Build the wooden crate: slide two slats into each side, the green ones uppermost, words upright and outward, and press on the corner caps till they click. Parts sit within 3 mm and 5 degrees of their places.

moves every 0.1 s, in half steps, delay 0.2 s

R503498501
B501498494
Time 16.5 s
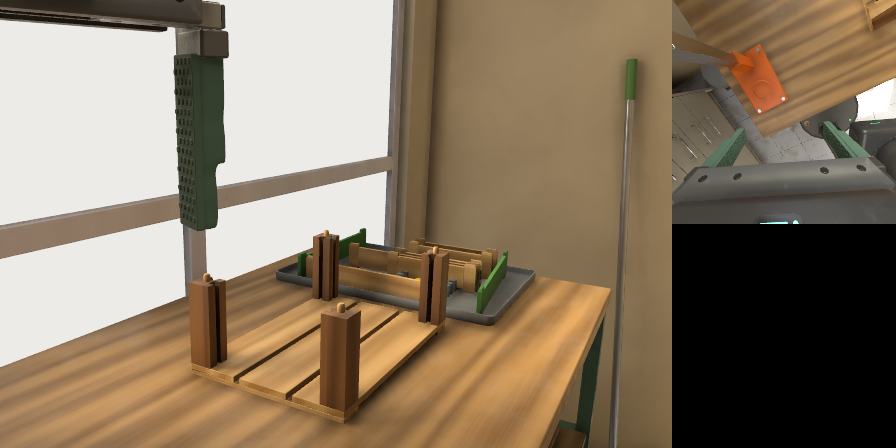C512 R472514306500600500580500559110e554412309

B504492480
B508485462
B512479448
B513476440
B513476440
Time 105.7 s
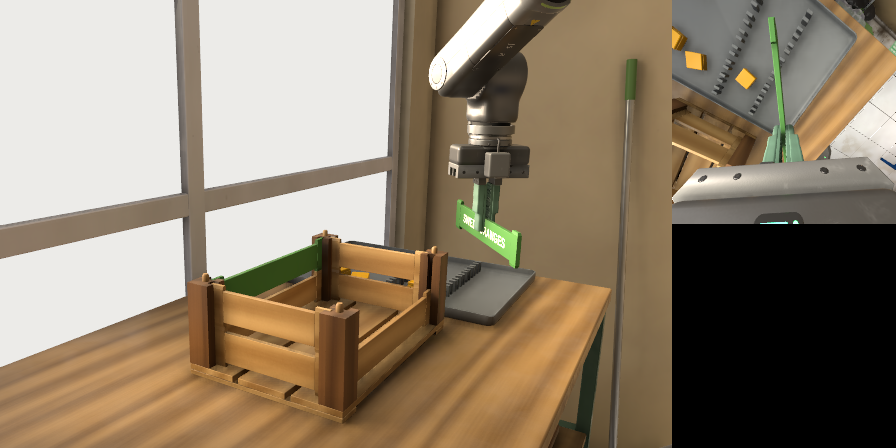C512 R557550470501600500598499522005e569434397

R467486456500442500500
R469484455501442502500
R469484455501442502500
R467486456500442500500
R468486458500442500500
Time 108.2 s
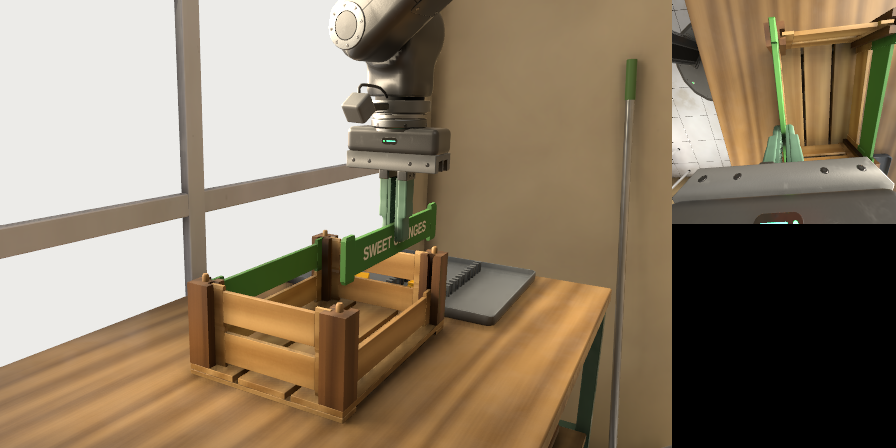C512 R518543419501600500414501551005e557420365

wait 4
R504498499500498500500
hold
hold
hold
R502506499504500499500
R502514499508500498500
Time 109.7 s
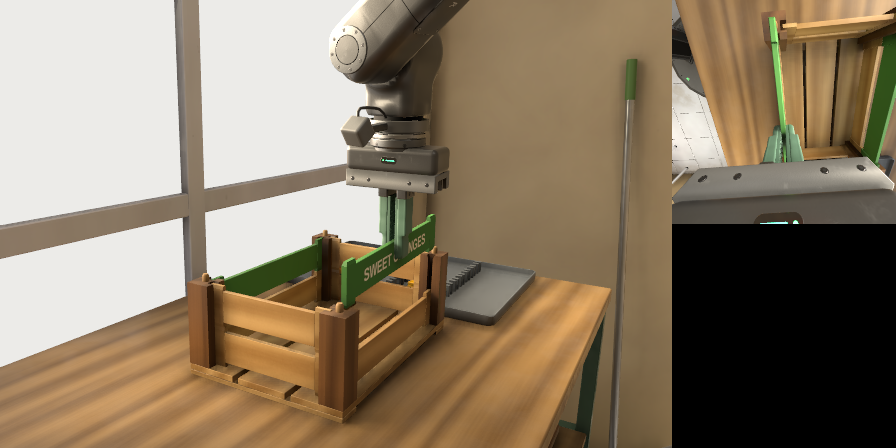C512 R519548420502600503413500550005e554422366

R501510497495500504500
R502520499495500504500
R502528499
R502538499
R502544499
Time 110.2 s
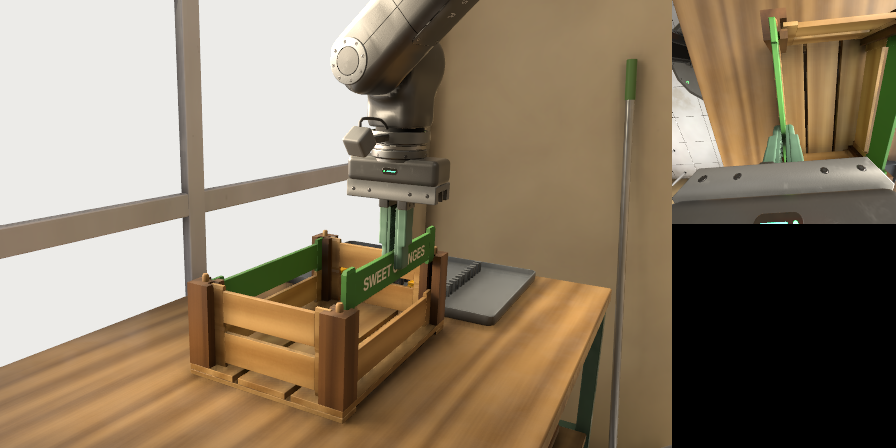C512 R519552419500600500413500550005e553424369

R502536499
R501520497
R501508497
hold
hold
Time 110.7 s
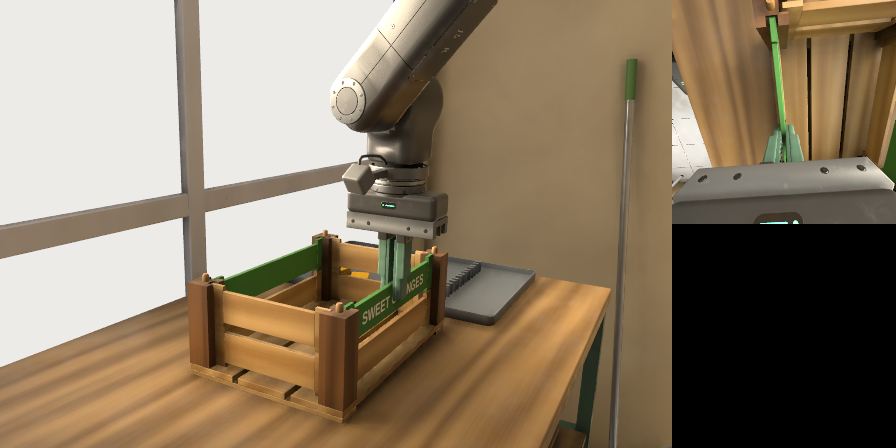C512 R518560419500600501413500550005e549427372

R502500499500500500516
hold
hold
hold
R501490497
R501474497
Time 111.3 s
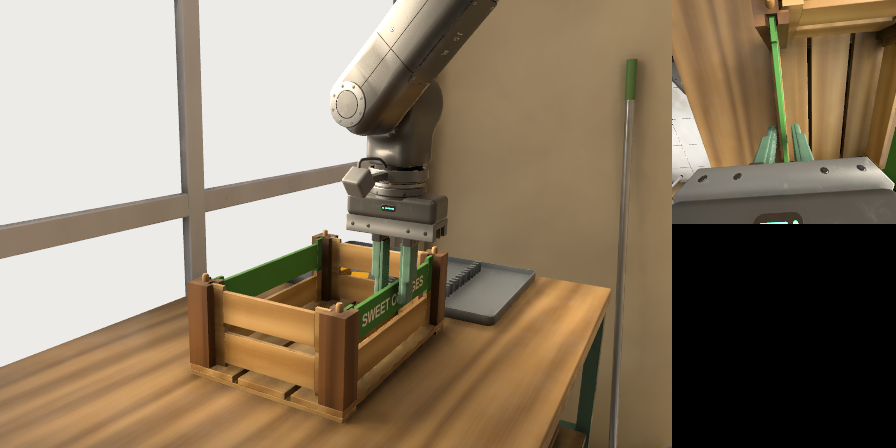C512 R518561419500600501414500550021e548428372

R503450501500500500520
R505426509
R510422526500502500500
R517438549500504500500
R524468576500506500500
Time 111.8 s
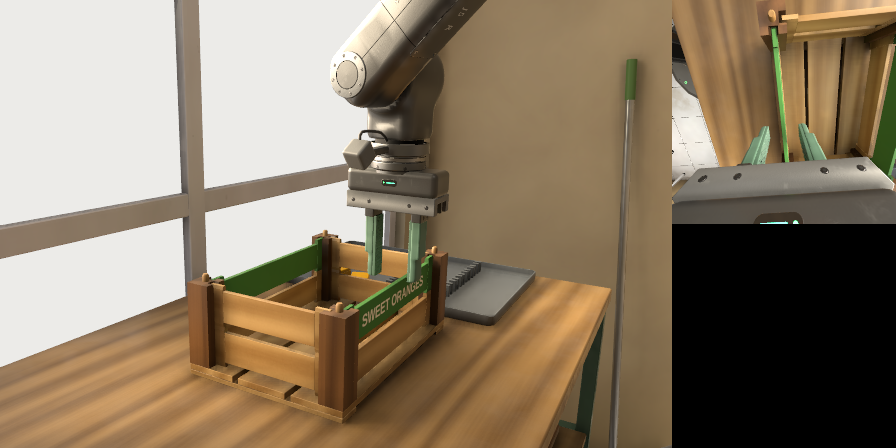C512 R519547422500600501414500551041e556422368

R528498596500508500500
R530520604500510500500
R531526606500510500500
R531526606500510500500
R533526605500510500500
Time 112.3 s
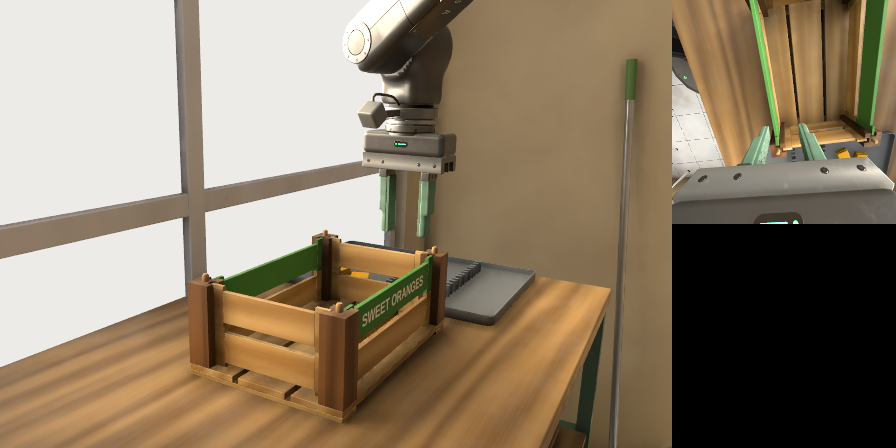C512 R525545444500600500417500556041e556428382

R532528603502510499500
R530528604503510501500
R529530600503508501500
R528536596500508500500
R524542578500506500500
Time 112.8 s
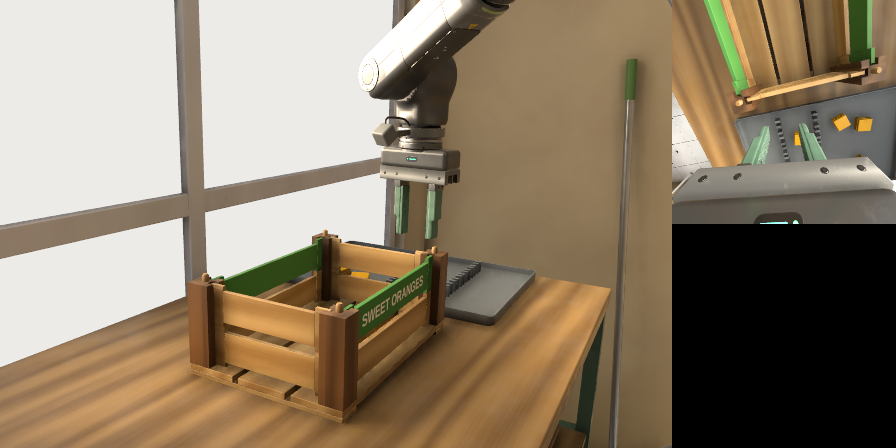C512 R533553472500600500423500564041e557443402

R517548555502504499500
R509542531502504499500
R504530511
R501516502
R501506497
